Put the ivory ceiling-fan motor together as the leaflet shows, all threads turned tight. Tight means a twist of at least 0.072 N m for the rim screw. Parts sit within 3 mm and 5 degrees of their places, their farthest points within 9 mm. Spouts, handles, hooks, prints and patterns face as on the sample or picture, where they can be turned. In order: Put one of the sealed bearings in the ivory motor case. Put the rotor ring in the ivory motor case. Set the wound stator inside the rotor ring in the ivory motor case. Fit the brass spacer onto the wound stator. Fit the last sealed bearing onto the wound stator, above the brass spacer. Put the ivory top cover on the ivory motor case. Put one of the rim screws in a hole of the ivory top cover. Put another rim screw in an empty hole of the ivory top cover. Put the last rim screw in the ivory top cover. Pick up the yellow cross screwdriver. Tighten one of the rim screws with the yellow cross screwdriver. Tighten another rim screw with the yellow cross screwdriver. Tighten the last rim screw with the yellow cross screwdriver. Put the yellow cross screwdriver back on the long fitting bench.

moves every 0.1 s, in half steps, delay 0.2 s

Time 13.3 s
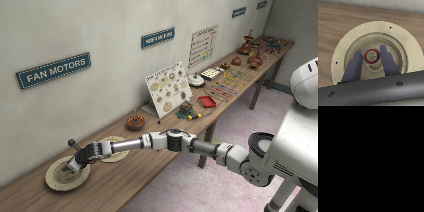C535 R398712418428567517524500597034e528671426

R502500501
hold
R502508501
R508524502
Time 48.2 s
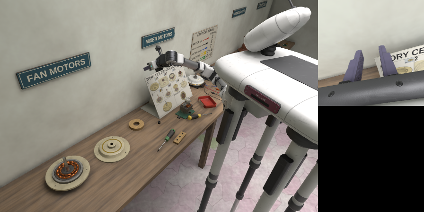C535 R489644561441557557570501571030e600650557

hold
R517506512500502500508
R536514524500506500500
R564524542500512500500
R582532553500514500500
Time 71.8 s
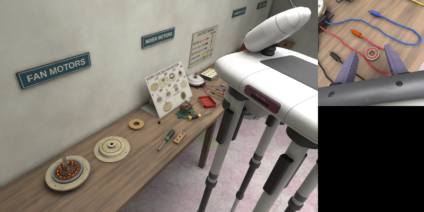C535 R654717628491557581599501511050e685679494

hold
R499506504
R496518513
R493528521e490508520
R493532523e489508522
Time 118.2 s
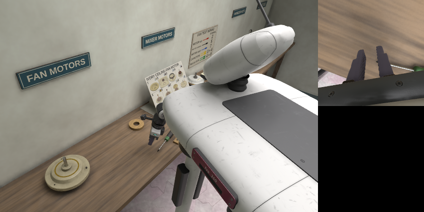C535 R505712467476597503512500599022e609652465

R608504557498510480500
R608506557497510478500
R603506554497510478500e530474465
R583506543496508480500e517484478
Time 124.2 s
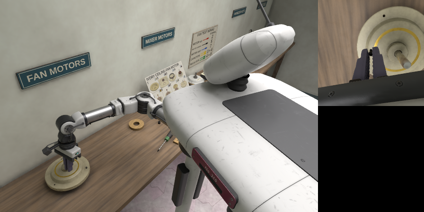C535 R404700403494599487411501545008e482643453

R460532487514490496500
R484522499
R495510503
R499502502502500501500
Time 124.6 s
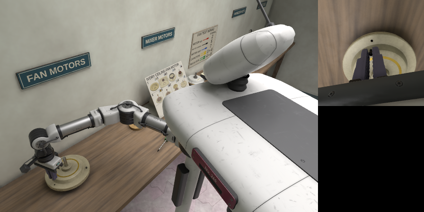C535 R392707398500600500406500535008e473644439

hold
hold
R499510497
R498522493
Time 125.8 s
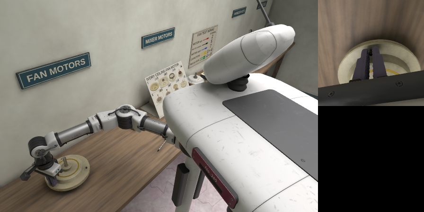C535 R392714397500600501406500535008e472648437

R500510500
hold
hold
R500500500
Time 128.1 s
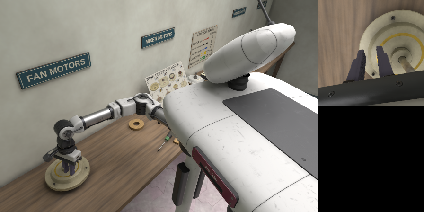C535 R415701405492598485408499539022e494645465

R598498563486506504500
R597500565489504503500
R597500565491504501500
R596500566493506502500
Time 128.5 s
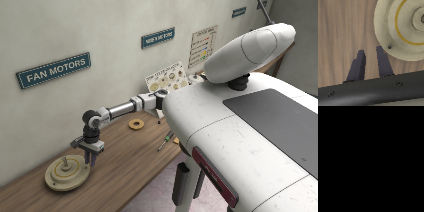C535 R435701417487596476410499543022e519649479

R594502568493506502500e628524528
R593504570496506501500
R596506568496506501500
R595502570
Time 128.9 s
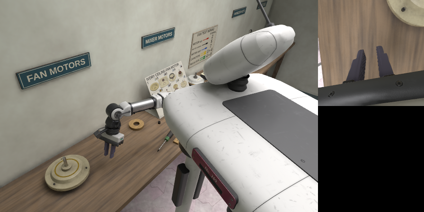C535 R454701431484595472411499546022e545653485

R596506568498504499500
R593508570501506498500
R594510568501506498500
R596510568501506496500
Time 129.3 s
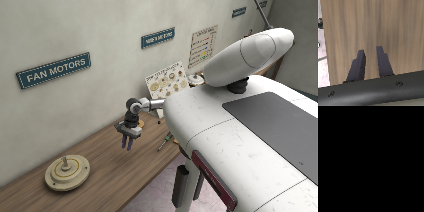C535 R474702445483594472413499550022e571655484

R595510570503506497500
R595510572506506495500
R595512570506504495500
R595512570506504495500
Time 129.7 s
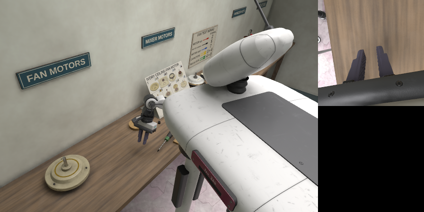C535 R493704458483595475415499553022e593656476

R595514570508506494500
R595514572511506493500
R595516572511506491500
R596518573511506491500
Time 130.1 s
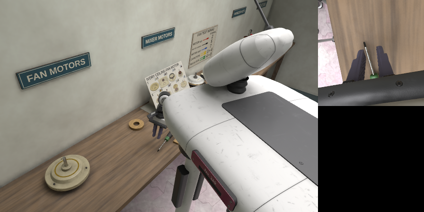C535 R512707473486597480417499556022e609655465

R596518573514506490500e549496453
R596518573514506488500
R593518570516504488500
R590520567516504488500
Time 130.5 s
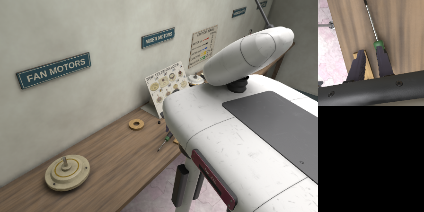C535 R532710487492599489420500560022e619653456

R578514558514504490500
R557510544511504491500
R534506525508502494500
R515504511
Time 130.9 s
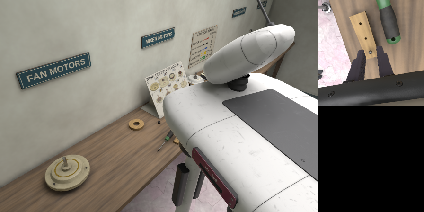C535 R548713499498600498421500562022e624651450

hold
hold
hold
R499516497
R499534497
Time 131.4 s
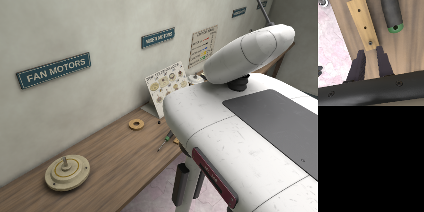C535 R550714500500600500422500562022e625650449

R499546497
R500542500
R500534500
R500526500
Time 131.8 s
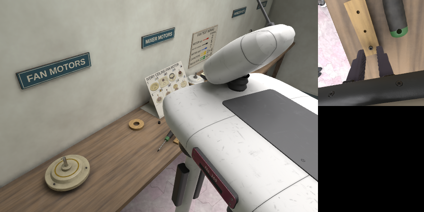C535 R550721500500600500422500562022e624654449

R500516500
hold
hold
R500500500500502500478
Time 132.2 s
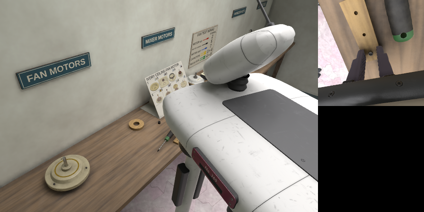C535 R550725500500600500422500562022e624656449

hold
hold
hold
hold
hold
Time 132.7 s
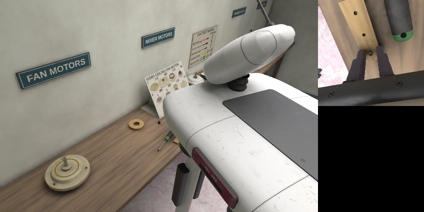C535 R550725500500600500422500563012e624656449

hold
hold
R500486500e500498500
R498470499500498500500e499490502
R491458495497496501500e499486504
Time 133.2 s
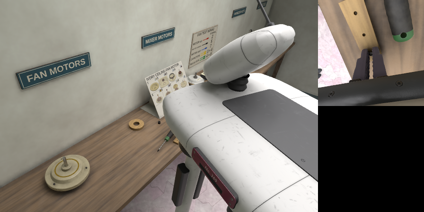C535 R550724500500600500422500563008e624656449

R476454488492494504500
R451448476487488508500
R426446464481482513500
R405452455477478514500
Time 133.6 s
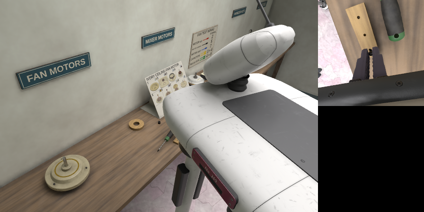C535 R545715497497600496419500559008e623653451

R398464451474476515500
R394476450475474513500
R392482449477474512500
R392486449480474510500
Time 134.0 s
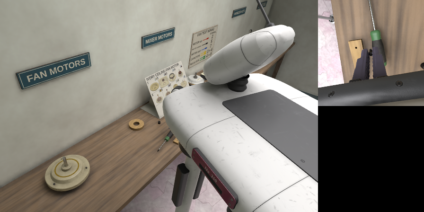C535 R525707488490597478411500545008e613653462

R393490447481474508500
R395492448484474505500
R394494450486474504500
R396494452491474503500
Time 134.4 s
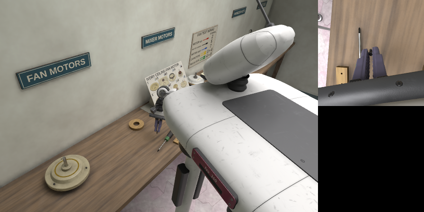C535 R503705478490593464404500528008e596656474

R396494452493474502500
R397494455495474503500
R397494455496474501500
R396492456497474501500
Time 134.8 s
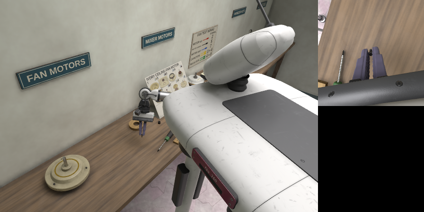C535 R482703468496590457400500509008e574657483

R394492456500474500500
R394492456504474501500
R396494456506474502500
R396494458508476502500
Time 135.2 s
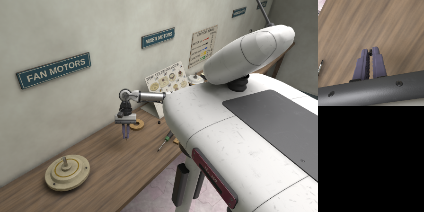C535 R461702459505590456400501491008e548655485

R395496460510476503500
R393496460513474504500
R393496462517474505500
R392496463518474508500
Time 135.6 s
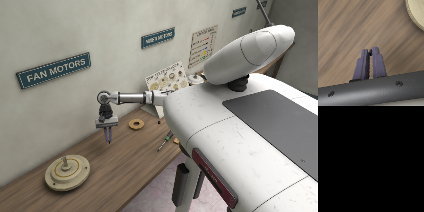C535 R440701451510592463404500473008e523652481

R391496465520474509500
R391496467522476511500
R388496469522476511500
R388500470523476514500
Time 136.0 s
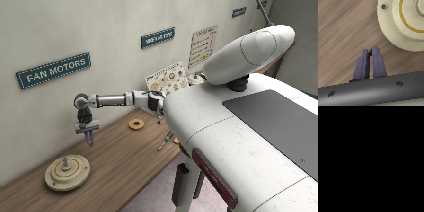C535 R418700444511597478410500456008e500647469

R388506470522476516500
R393518472522478516500
R405530476519480514500
R431536484513486511500
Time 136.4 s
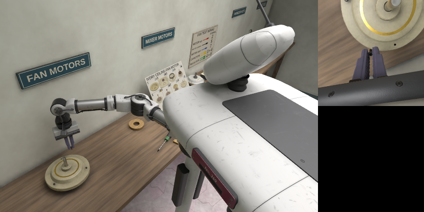C535 R395701437505600494418500442008e482644453

R461534492508492507500
R484522499
hold
hold
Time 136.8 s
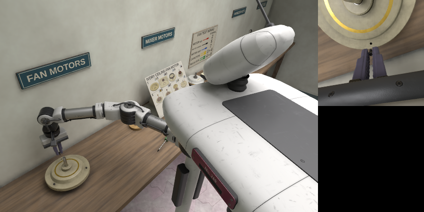C535 R386707434500600501423501437008e475646443

hold
hold
R503512499
R503522497
R506528495
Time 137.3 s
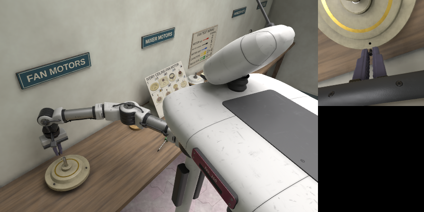C535 R386708435500600501423500437008e475647443

R505526497
R502522501
R499516504
R499512502
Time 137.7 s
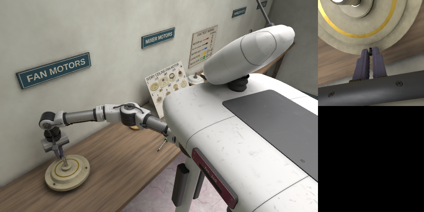C535 R386713434500600501423500437008e476649444

R500512500
R501514498
R500514500
R500510500
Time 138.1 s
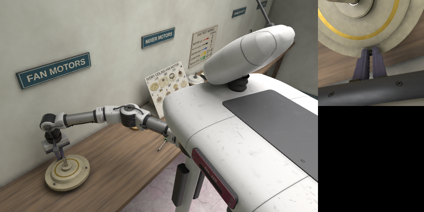C535 R386715434500600501423500437008e476651444

R500504500500500500500
hold
hold
R500500500
R500496500
